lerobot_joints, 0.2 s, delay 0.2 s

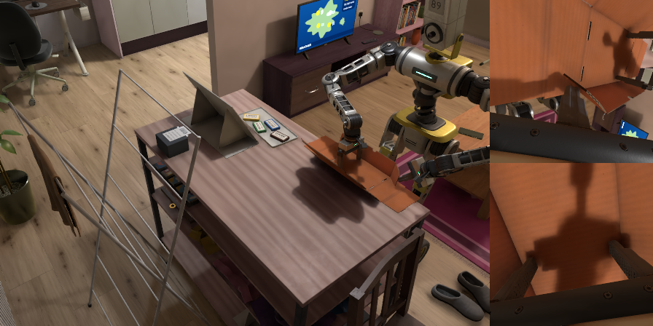R joints 65 25 -83 91 69 -82 -23, 437 -59 875, 0 8 -100, 100 -4 0, 110. L joints 79 66 -109 110 114 -36 16, 386 174 907, 9 -65 -75, -13 -76 64, 0. Torso joints 471. Base. Camera 1688 813 2058, -47 -62 -63, -79 61 -1
{"right_j1.pos": 64.6, "right_j2.pos": 25.0, "right_j3.pos": -83.0, "right_j4.pos": 91.0, "right_j5.pos": 69.0, "right_j6.pos": -82.0, "right_j7.pos": -22.7, "right_grip.pos": 100, "left_j1.pos": 78.8, "left_j2.pos": 66.4, "left_j3.pos": -108.9, "left_j4.pos": 110.1, "left_j5.pos": 114.2, "left_j6.pos": -35.6, "left_j7.pos": 15.8, "left_grip.pos": 0, "t1.pos": 471.1, "forward.pos": 0.0, "left.pos": 0.0, "turn_left.pos": 0.0}

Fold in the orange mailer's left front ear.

{"right_j1.pos": 63.5, "right_j2.pos": 24.7, "right_j3.pos": -83.7, "right_j4.pos": 89.8, "right_j5.pos": 68.1, "right_j6.pos": -80.3, "right_j7.pos": -23.3, "right_grip.pos": 100, "left_j1.pos": 88.2, "left_j2.pos": 50.8, "left_j3.pos": -114.5, "left_j4.pos": 105.5, "left_j5.pos": 104.8, "left_j6.pos": -39.9, "left_j7.pos": 39.3, "left_grip.pos": 0, "t1.pos": 471.6, "forward.pos": 0.0, "left.pos": 0.1, "turn_left.pos": 0.0}
